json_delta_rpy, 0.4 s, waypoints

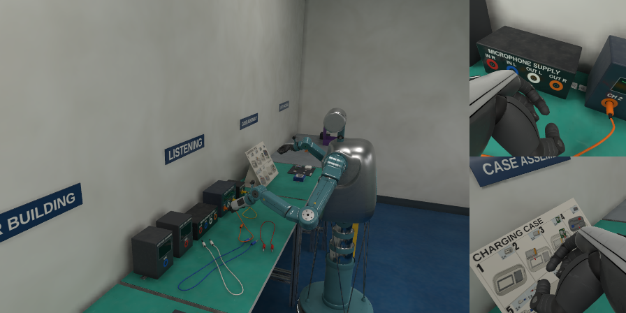R 521 -382 1086, 72 42 -55, 50 -87 0, 7, tips 18 31 106, 18 63 108, 6 44 74. L 552 324 926, 29 -65 -70, -78 -58 22, 7, tips 17 -31 107, 18 -63 108, 7 -44 74. Base. Camera -97 1973 1710, 36 -89 -26, -93 -38 1

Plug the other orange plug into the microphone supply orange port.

{"right": {"position": {"x": 0.0, "y": -0.3, "z": -0.4}, "rotation": {"roll": 0.0, "pitch": 0.0, "yaw": -0.1}, "thumb": {"thumb_x": 0.3, "thumb_y": -0.4, "thumb_z": 0.6}, "index": {"index_x": -0.1, "index_y": 0.1, "index_z": 0.1}, "middle": {"middle_x": -0.8, "middle_y": 0.3, "middle_z": -0.2}}, "left": {"position": {"x": -32.3, "y": 57.3, "z": -52.2}, "rotation": {"roll": 1.9, "pitch": -12.4, "yaw": -27.2}, "grip": 0.07, "thumb": {"thumb_x": 0.1, "thumb_y": -0.1, "thumb_z": 0.0}, "index": {"index_x": -0.7, "index_y": -0.1, "index_z": 0.3}, "middle": {"middle_x": 0.0, "middle_y": 0.1, "middle_z": -0.4}}, "base": {"forward": 0.2, "left": 0.0, "turn_left": 0.0}}
